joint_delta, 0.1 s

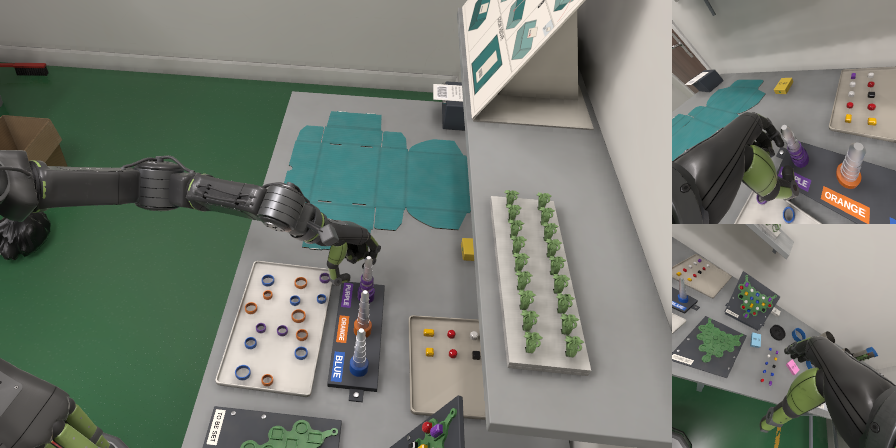R joints 120 36 -81 109 -94 96 -108, 445 -102 334, 0 0 -100, 100 0 0, 96, tips 15 -12 123, 21 106 124, 4 106 125, -13 107 122, -28 104 102. L joints 46 49 -31 84 27 -78 76, 611 443 63, 28 -14 -95, -57 -82 -4, 19, tips 16 -20 107, 17 -65 109, 6 -44 69, -10 -41 61, -21 -40 55. Torso joints 347. Base. Camera 787 -288 913, -21 69 -69, 95 30 1

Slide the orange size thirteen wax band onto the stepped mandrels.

L431539522600523502526507t500501499i499489499m500500504r500500502l500502503 B500500500
